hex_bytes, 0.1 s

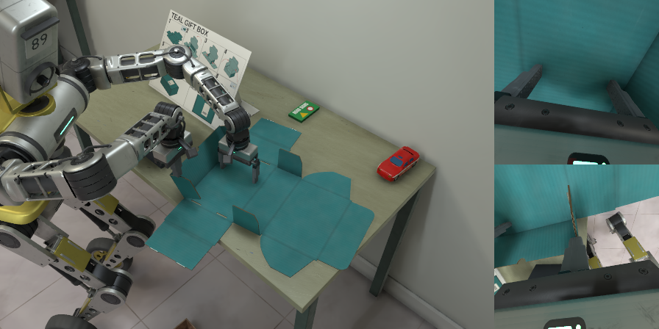R -205 928 896, 0 100 1, -53 1 -85, 0. L -31 1023 987, 0 100 0, -84 0 53, 109. Base. Camera 1818, 0 71 71, 100 1 0

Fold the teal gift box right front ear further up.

8B87FE81F80580F7FEFFF800800800800800800000800800800
